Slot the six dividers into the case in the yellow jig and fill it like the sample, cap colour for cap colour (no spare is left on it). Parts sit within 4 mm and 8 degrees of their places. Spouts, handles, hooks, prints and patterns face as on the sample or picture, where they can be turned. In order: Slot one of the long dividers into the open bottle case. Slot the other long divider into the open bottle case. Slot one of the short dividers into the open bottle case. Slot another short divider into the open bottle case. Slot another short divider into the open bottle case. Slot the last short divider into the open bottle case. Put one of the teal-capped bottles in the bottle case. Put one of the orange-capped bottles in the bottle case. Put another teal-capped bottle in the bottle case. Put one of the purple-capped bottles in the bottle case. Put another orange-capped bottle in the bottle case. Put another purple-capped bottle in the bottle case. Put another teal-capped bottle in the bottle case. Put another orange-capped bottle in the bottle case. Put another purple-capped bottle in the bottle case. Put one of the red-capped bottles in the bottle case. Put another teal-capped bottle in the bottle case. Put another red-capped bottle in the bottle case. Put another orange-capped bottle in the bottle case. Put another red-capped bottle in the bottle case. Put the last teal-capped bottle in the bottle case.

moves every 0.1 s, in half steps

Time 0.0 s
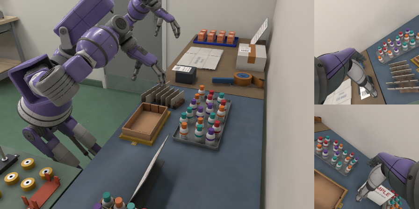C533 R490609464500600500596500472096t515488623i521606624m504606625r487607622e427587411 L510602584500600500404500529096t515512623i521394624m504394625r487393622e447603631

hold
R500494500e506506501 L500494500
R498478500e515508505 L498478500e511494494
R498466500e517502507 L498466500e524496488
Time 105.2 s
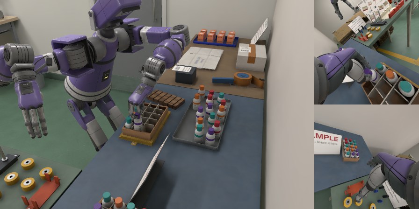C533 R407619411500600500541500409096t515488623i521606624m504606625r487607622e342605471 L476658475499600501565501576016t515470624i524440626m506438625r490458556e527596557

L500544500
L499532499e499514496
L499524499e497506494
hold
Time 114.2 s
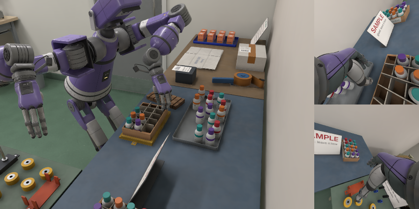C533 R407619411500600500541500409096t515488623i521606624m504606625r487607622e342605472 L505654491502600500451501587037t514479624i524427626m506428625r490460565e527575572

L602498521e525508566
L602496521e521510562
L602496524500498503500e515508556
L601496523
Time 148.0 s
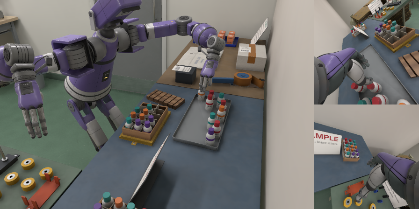C533 R407619411500600500541500409096t515488623i521606624m504606625r487607622e342606471 L557653527500600500539500592037t515479625i523427625m507427625r490459566e536598613

L533510507500492500500
L533514507500494500500
L530516507
L523520505
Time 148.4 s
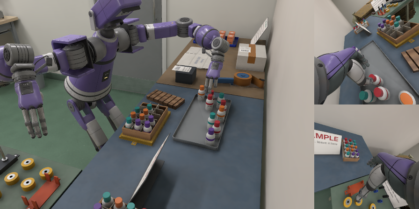C533 R407619411500600500541500409096t515488623i521606624m504606625r487607622e342606471 L564656529500600500536500593037t515479625i523427625m507427625r490459566e537600612

L514520503
L507516501
hold
hold
hold
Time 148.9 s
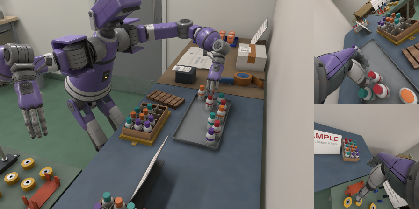C533 R407619411500600500541500409096t515488623i521606624m504606625r487607622e342606471 L565659529500600500536500593037t515479625i523427625m507427625r490459566e537602611

L500512500t500495500i500504500m500504500
L499524501t500494500i500505500m500505500e500502500
L499530501t500494500i500505500m500505500
L500526500t500495500i500505500m500505500
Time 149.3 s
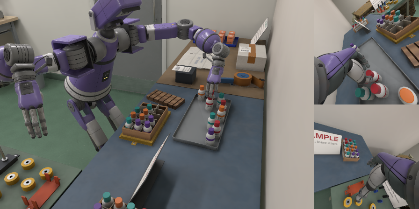C533 R407620411500600500541500409096t515488623i521606624m504606625r487607622e342606471 L565663529500600500536500593027t515473625i523432625m507432625r490459566e537602611

L500522500t500495500i500505500m500505500
L500514500t500495500i500505500m500505500
L500508500t500495500i500505500m500505500
Lt500500499i500505500m500501500
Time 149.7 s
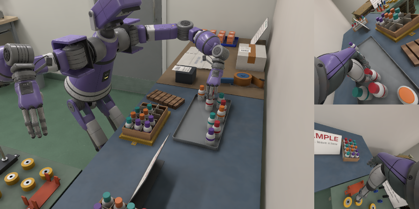C533 R407619411500600500541500409096t515488623i521606624m504606625r487607622e342606471 L565666529500600500536500593019t515470625i524437626m507436626r490459566e537604611

Lt500497499i500501500m500502499
L500500500t500490497i499503499m500504498r500500498
L500488500t501484496i499504498m499506498r500500497
L497470500t501483495i499506497m499507497
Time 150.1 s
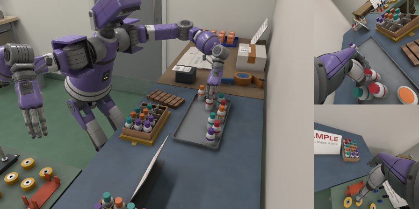C533 R407620411500600500541500409096t515488623i521606624m504606625r487607622e342606471 L565664529500600500536500593017t515469624i524438626m506436626r490459564e537604611

L480448503i499507498r500500497
L458436506t501486496m500508497r500500497
L429444512500508500500i499507498e489470540
L408464514500520500500r500500497e488474541
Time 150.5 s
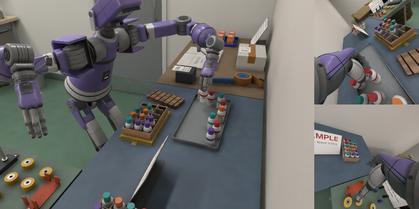C533 R407619411500600500541500409096t515488623i521606624m504606625r487607622e342606471 L554653531500600500539500592016t515468624i524438625m506437625r490459561e536599617

L394476514500528500500
L393482510501534501500
L391484503500536503500r500499497
L392482496500536503500e500490494
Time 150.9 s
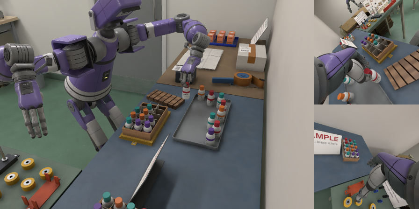C533 R407619411500600500541500409096t515488623i521606624m504606625r487607622e342606471 L532649533500600500560500580016t515469624i524438625m506437625r490459558e534596622

L394482488501536501500e504482479
L394482480500536500500r500499499e508484463
L395484473499536501500e509484453
L394482466500536503500
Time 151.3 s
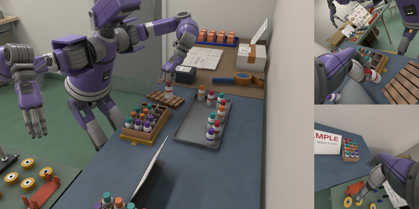C533 R407620411500600500541500409096t515488623i521606624m504606625r487607622e342606471 L512646529501600500577500564016t515469624i524438625m506437625r490458556e535593615

L402482460501534501500
L403482453500536500500
L406484447499534501500e500482400
L409490444499530501500e493482395
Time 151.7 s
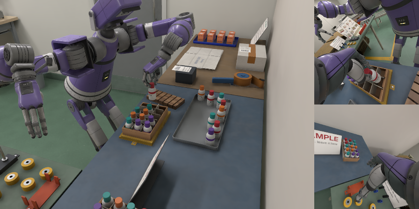C533 R407619411500600500541500409096t515488623i521606624m504606625r487607622e342606471 L489641518500600500592500539016t515469624i524438625m506437625r490458556e537589596

L420510447499520501500e490492410
L436532457
L460540475500502500500
L486532492500500500500
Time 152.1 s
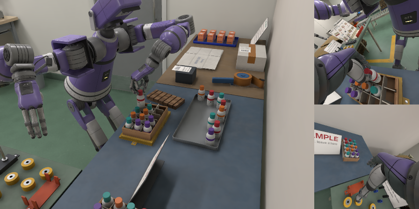C533 R406620411500600500541500409096t515488623i521606624m504606625r487607622e342606471 L477648510501600500594499533016t515469624i524438625m506437625r490458556e535589580

L500518500
L501506501
hold
L500500500
hold
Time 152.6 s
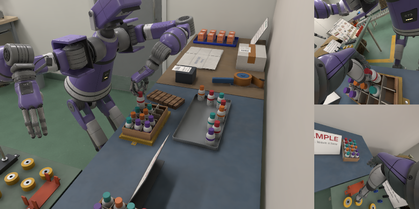C533 R407619411500600500541500409096t515488623i521606624m504606625r487607622e342606471 L477649510500600500594500533016t515469624i524438625m506437625r490458556e535590580

L503504503496500501500
L504510504494500503500
L501518504
L501526501
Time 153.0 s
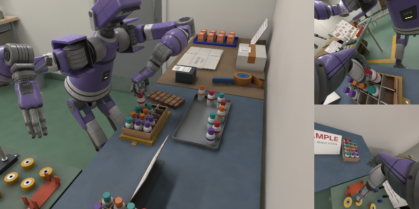C533 R407619411500600500541500409096t515488623i521606624m504606625r487607622e342606471 L477651511499600498594502533016t515469624i524438625m506437625r490458556e536593581

L500536500e501514496
L500544500e500516492
L500546500e500516492
L500544500
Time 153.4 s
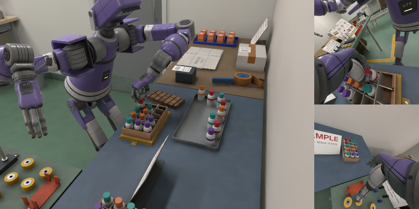C533 R407619411500600500541500409096t515488623i521606624m504606625r487607622e342605472 L477660511499600498594502533016t515469624i524438625m506437625r490458556e536596580

L500534500
L500522500
L500510500
hold
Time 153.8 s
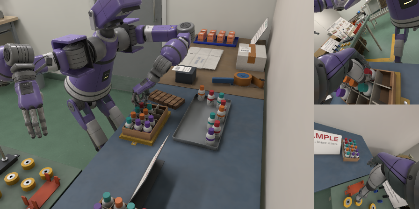C533 R407619411500600500541500409096t515488623i521606624m504606625r487607622e342605472 L477665511499600498594502533016t515469624i524438625m506437625r490458556e536599579

hold
L500502500t501489497i499505498m500506497
L500504500t500496499i500502499m500502499
Lt500501500i500499500m500499500
L500500500i500499500m500499500
L500488500t500502500i500498500m500498500
L504472499t500502500i500497500m500498500
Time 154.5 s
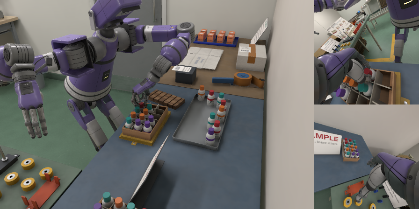C533 R407620411500600500541500409096t515488623i521606624m504606625r487607622e342605472 L477665511499600498594502533020t515470624i524437625m506435625r490458556e536599579

L531456491t500506500i500494500m500495500r500501501
L561452484500496500500t500508500i500492500m500493500r500501505e503486520
L582464476500482500500e503486525
L590482473500470500500r500501506e503490525
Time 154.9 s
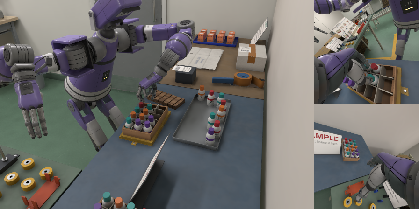C533 R407620411500600500541500409096t515488623i521606624m504606625r487607622e342606471 L488656508499600497592502538034t515478625i524429625m506428625r490459560e537596583

L590492474501464499500r500501505
L586498475501462499500r500501504
L586498475500462500500
L585498476500462500500r500500501e502498513
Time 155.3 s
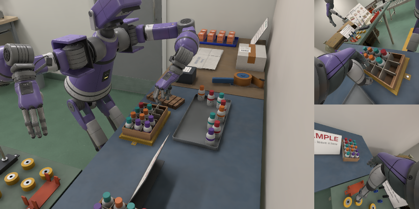C533 R407620411500600500541500409096t515488623i521606624m504606625r487607622e342605472 L507655502499600498579502561037t515479624i524427625m506427625r490460565e537596588

L587498476501460499500r500500501e500494506
L585496476501462499500e499490501
L587496474500462500500
L586496475500462500500
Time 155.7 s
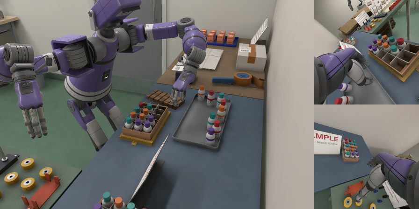C533 R407619411500600500541500409096t515488623i521606624m504606625r487607622e342605471 L525654497500600499558501581037t515479624i524427625m506427625r490460566e537595588

L586498475501460499500
L583498475501462499500e496490484
L586498475500462500500
L586498475500464500500
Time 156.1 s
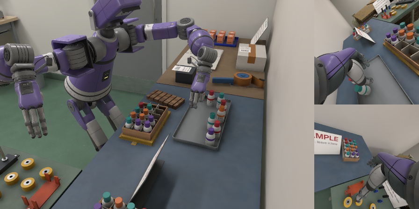C533 R406619411500600500541500409096t515488623i521606624m504606625r487607622e342605472 L544654492499600500533500594037t515479624i524427625m506427625r490460566e537594584

L589504475501472499500
L586512475500482497500
L556524482
L527528493
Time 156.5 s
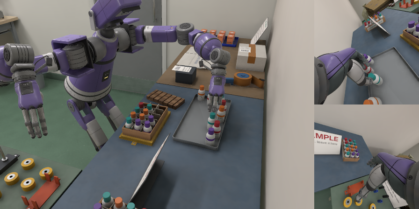C533 R407620411500600500541500409096t515488623i521606624m504606625r487607622e342605471 L560656487500600500519500598037t515479624i524427625m506427625r490460566e535600576

L506518497
hold
L500502500
hold
L500502500t500497500i500502500m500503500
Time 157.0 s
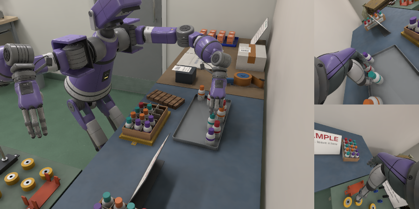C533 R407619411500600500541500409096t515488623i521606624m504606625r487607622e342605471 L561659487500600500519500598037t515479624i524427625m506427625r490460566e535601575

L499512501t500495500i500504500m500505500
L499522501t500495500i500504500m500505500e500504500
L500528500t500495500i500504500m500505500
L500526500t500496500i500504500m500505500
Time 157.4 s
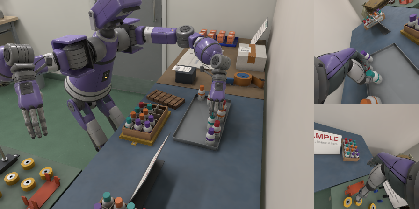C533 R407620411500600500541500409096t515488623i521606624m504606625r487607622e342606471 L561662487500600500519500598027t515474624i524432625m506433625r490460566e535602575

L500524500t500496500i500504500m500505500
L500516500t500496500i500504500m500505500
Lt500496500i500504500m500505500
Lt500501500i500504500m500500499
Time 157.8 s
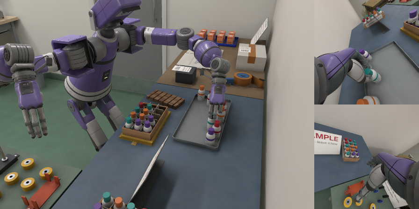C533 R407619411500600500541500409096t515488623i521606624m504606625r487607622e342606471 L561666487500600500519500598019t515471625i524436625m506437626r490460566e535605575

L500502500i500505500
L500500500t500496499i499500500m500503499
L500486500t501489497i499501499m500506499r500500499
L497468500t501488497i499501499r500500497
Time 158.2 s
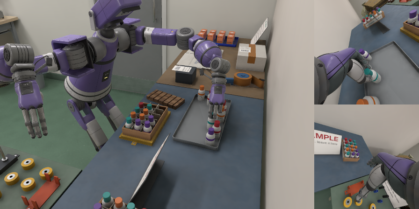C533 R407620411500600500541500409096t515488623i521606624m504606625r487607622e342606471 L561665487500600500519500598018t515471625i524438625m506438626r490460566e535604575

L479448504t501488497i499504499m500506498
L455436512m500507497r500500497e506444534
L425442519t500488497i499506498m500508497r500500497e505436549
Re500500500 L404462524t500487496e502442552
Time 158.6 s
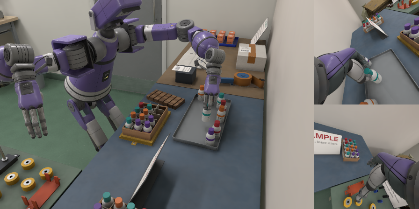C533 R407619411500600500541500409096t515488623i521606624m504606625r487607622e342606471 L552654489501600500519500598017t516470624i523438625m507438626r490460562e536594582

L394476525t500485496i499506498m499509496r500500497e498450548
L393482527r500500497e492446537
L390484527e488444527
L391482525r500499497e483444517
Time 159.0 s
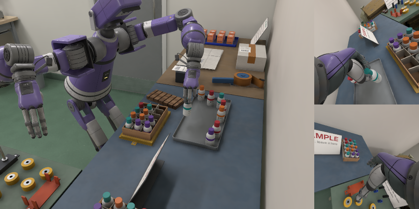C533 R407620411500600500541500409096t515488623i521606624m504606625r487607622e342606471 L533650494501600500519500598016t515469624i523438625m506438625r490460559e535582590

L389482528
L391484528e486464509
L396490527r500499499e494486506
L407500521e496490496
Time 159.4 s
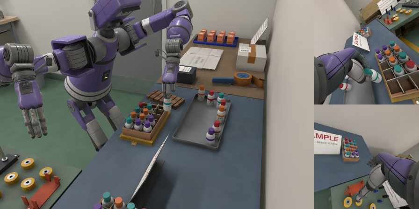C533 R406619411500600500541500409096t515488623i521606624m504606625r487607622e342606471 L507646500501600500519500598016t515469624i523438625m506438625r490459556e532574592

L435512515
L470520507
L490518502t500488497i500505499m500508497r500499500
L499506499500500503500t499490497i500504499m500507497
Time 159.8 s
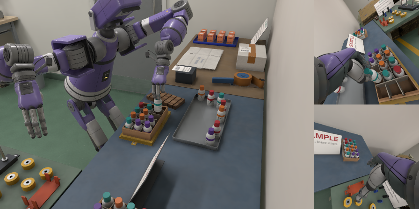C533 R407620411500600500541500409096t515488623i521606624m504606625r487607622e342606471 L498649503501600500519500598016t515469625i523438625m506438625r490458556e531574590

hold
Li499503499
L501500501
L500506503497500497500
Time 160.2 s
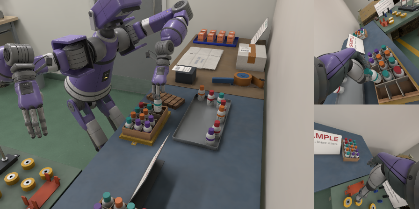C533 R407620411500600500541500409096t515488623i521606624m504606625r487607622e342606471 L498649502500600500519500598017t515470624i524438625m506438625r490457556e531574590

L499512504496500493500e506512503
L500518503e510522501
L500526500e513530498
L500536500e510532490
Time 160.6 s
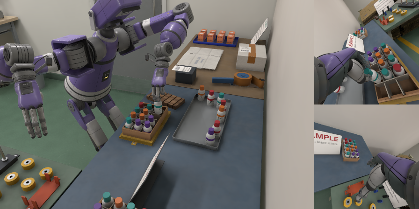C533 R407619411500600500541500409096t515488623i521606624m504606625r487607622e342606471 L498653503503600498519502598017t515470624i523438625m506438625r490457556e533578590

L500544500e510530490
L500546500e510532490
L500544500e510530493
L500536500e507526493
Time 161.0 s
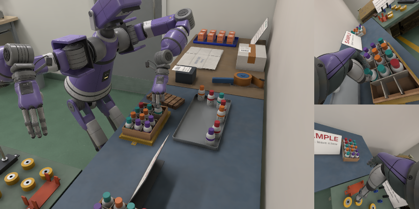C533 R407619411500600500541500409096t515488623i521606624m504606625r487607622e342606471 L498662503503600498519501598017t515470624i523438625m506438625r490457556e535585588

L500524500e504516496
L500510500
hold
hold
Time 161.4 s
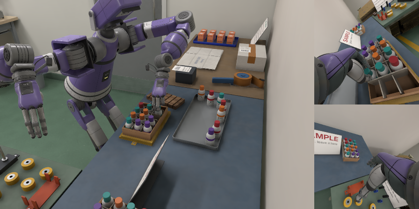C533 R407619411500600500541500409096t515488623i521606624m504606625r487607622e342606471 L498665503503600498519502598017t515470624i523438625m506438625r490457556e535587587

L500502500t500492498i500502499m500506497
L500504500t500497500i500501500m500502500
Lt500501500i500499500m500499500
L500500500t500501500i500498500
L500486500t500502500i500498500m500498500
L504470504t500502500i500497500m500497500
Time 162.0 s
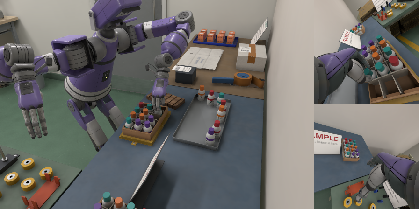C533 R407620411500600500541500409096t515488623i521606624m504606625r487607622e342606471 L498665503503600498519501598021t515472625i524436625m506437626r490457556e535586587

L528456517t500505500i500494500m500493500r500501502
L557452530t500507500i500492501m500491500r500501505
L584464543r500501505
L595482551501502501500i500496500r500501506
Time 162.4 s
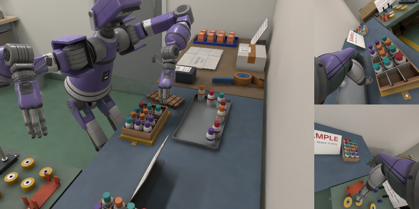C533 R406619411500600500541500409096t515488623i521606624m504606625r487607622e342606471 L508656509503600498519502598035t515478625i524429626m506428626r490458560e534581599

L602492553501504501500m500499500r500501505
L601496554501506501500r500501504e499534572
L601498554501506501500
L600496553501506501500
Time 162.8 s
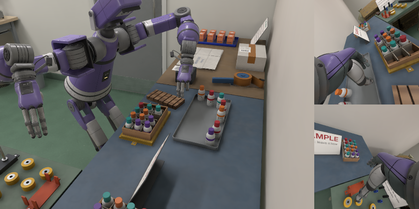C533 R407619411500600500541500409096t515488623i521606624m504606625r487607622e342606471 L530655520501600498522502598038t515480625i524427625m506427626r490459565e534588615

L600496553r500500501
L602496555503504500500e496522527
L601498554503506500500e499516513
L600498553e501514504
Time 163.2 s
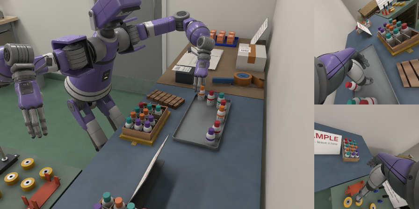C533 R406620411500600500541500409096t515488623i521606624m504606625r487607622e342606471 L551654531500600499525501597038t515480625i524427625m506427626r490459566e534594622

L594504550501504499500
L587510546501502499500
L555524529
L526528511
